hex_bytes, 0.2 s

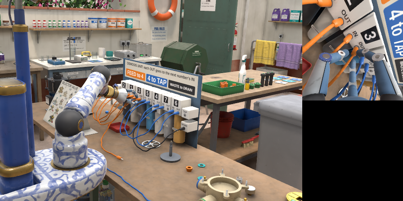R -83 534 1979, 74 35 58, 67 -47 -58, 23, tips 0 -19 146, 17 10 147, -17 10 146. Base. Camera 741, 1 26 97, 100 -4 0

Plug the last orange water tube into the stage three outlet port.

7F47EE7FD7F881E7FED5C800800800800800800800800800800800800
